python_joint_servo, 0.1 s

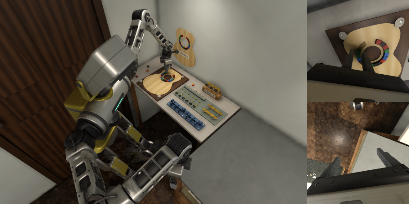R joints 106 45 -90 103 -76 99 -121, 428 -183 221, 0 0 -100, 0 100 0, 110. L joints -3 127 -67 101 -32 34 -15, 158 596 36, -4 -2 -100, 53 -85 0, 25. Torso joints 355. Base. Camera 476 -446 950, -26 60 -76, 95 31 -8
right.servo_j([1.857, 0.779, -1.570, 1.795, -1.325, 1.721, -2.106])
right.gripper.move(0.110)
left.servo_j([-0.054, 2.217, -1.165, 1.763, -0.567, 0.592, -0.265])
left.gripper.move(0.025)
torso.move(0.355)
base.move(0.000, 0.000, 0.000)

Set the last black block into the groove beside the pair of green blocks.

right.servo_j([1.857, 0.780, -1.570, 1.797, -1.325, 1.721, -2.105])
left.servo_j([0.018, 2.252, -1.288, 1.784, -0.515, 0.563, -0.266])
